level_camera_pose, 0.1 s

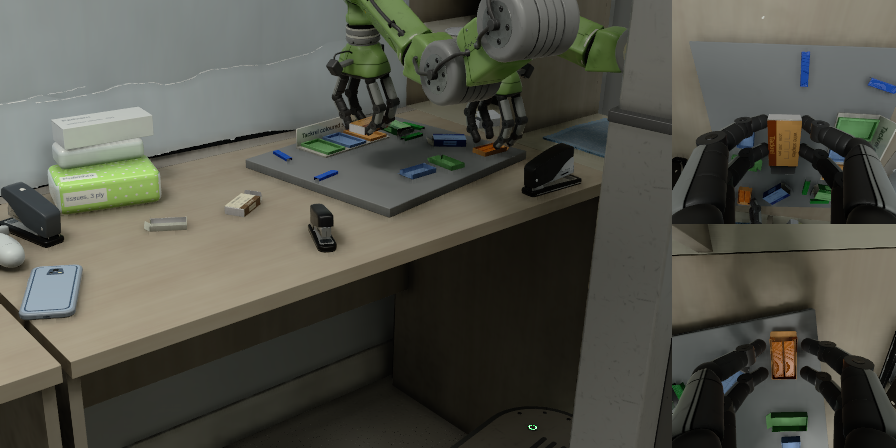R 313 579 1800, 0 100 -1, 61 -1 -79, 38, tips 18 -27 147, 18 27 147, -18 27 147, -18 -27 147. L 58 512 1675, 5 100 5, -74 0 68, 32, tips 18 24 146, 18 -24 146, -18 -24 145, -18 24 146. Base. Camera 625, 0 39 92, 100 -1 0
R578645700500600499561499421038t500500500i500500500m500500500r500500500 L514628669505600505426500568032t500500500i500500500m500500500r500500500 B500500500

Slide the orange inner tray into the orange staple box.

R579647700500600500561500421038t500501500m500499500 L514628669505600505426500568017t500493498i500512497m500513496r500487497
